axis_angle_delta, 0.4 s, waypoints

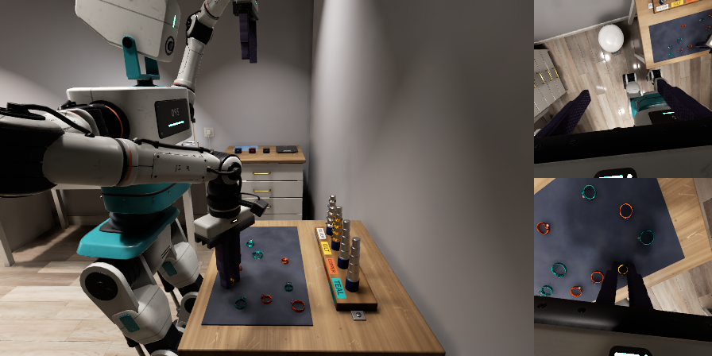R 360 -274 15, 0 0 -100, -52 -85 0, 17. L 340 180 514, 0 0 -100, 0 -100 0, 128. Base. Camera 511 -769 420, -12 94 -31, 99 12 -2

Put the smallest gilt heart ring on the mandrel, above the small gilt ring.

right position: 2.0 1.2 5.4; rotation: -0.08 -0.03 1.00 5.2; gripper: 0.0
left position: 0.0 0.0 0.0
base: 0.0 0.0 0.0
